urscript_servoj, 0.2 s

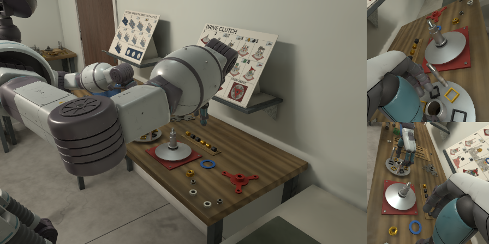R joints 3 93 26 110 119 -68 -43, 559 -453 277, 0 0 -100, 49 87 0, 54, tips 22 21 153, 34 95 155, 9 95 154. L joints 72 39 -60 121 58 -70 10, 586 -11 74, 0 0 -100, -51 86 0, 48, tips 22 -24 153, 34 -92 154, 9 -92 154. Torso joints 492. Base. Camera -63 -1185 702, 54 73 -42, 80 -60 0
servoj([0.0549, 1.6208, 0.4563, 1.9163, 2.0843, -1.1867, -0.7466]) # right
rq_move(139) # right
set_thumb([0.022, 0.021, 0.153]) # right
set_index([0.034, 0.095, 0.155]) # right
set_middle([0.009, 0.095, 0.154]) # right
servoj([1.2498, 0.6829, -1.0401, 2.1098, 1.0186, -1.2277, 0.1816]) # left
rq_move(152) # left
set_thumb([0.022, -0.024, 0.153]) # left
set_index([0.034, -0.092, 0.154]) # left
set_middle([0.009, -0.092, 0.154]) # left
set_torso([0.492])
set_base([0.000, 0.000, 0.0000])

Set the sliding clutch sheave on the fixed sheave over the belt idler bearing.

rq_move(138) # right
set_index([0.033, 0.095, 0.155]) # right
set_middle([0.008, 0.095, 0.154]) # right
servoj([1.2209, 0.6838, -1.0529, 2.0959, 0.9897, -1.1982, 0.1682]) # left
rq_move(151) # left
set_thumb([0.021, -0.023, 0.153]) # left
set_index([0.034, -0.093, 0.154]) # left
set_base([0.000, 0.000, 0.0001])
